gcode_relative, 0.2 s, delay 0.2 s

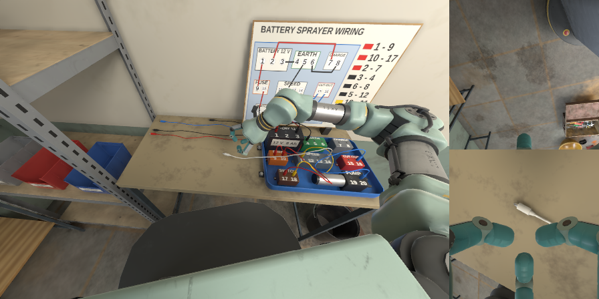R 483 -133 87, 28 42 -86, -56 -66 -50, 23, tips 0 -19 133, 17 10 132, -17 10 132. L 220 384 325, 0 0 -100, 0 -100 0, 142, tips 0 82 147, 71 -41 147, -71 -41 147. Base. Head -10 50. Camera 100 -12 531, 63 -11 -77, -17 -99 0

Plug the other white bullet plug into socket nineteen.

T1 G91 G1 X0.2 Y-0.6 Z-0.1 A0.0 B-0.1 C0.5 S22.5
